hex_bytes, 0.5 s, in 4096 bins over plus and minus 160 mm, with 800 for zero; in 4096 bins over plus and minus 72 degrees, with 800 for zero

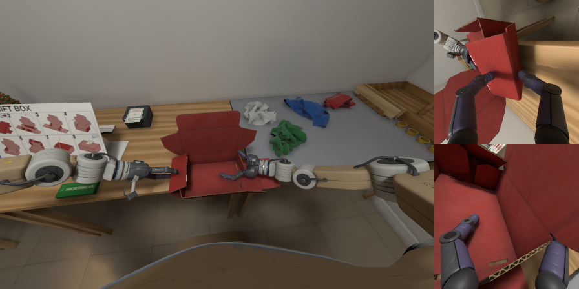R 34 537 340, -92 23 31, 19 -42 89, 100, tips 0 -58 146, 0 58 146. L -172 494 258, 74 63 24, -67 74 12, 41, tips 0 29 146, 0 -28 147. Base. Head -7 51. Camera 1374, 0 77 63, 100 0 0

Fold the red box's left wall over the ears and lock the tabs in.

7FC80380080080080036480080080080080080095E76775F79B8E68D174A8008A880080073C7F9800800800800800
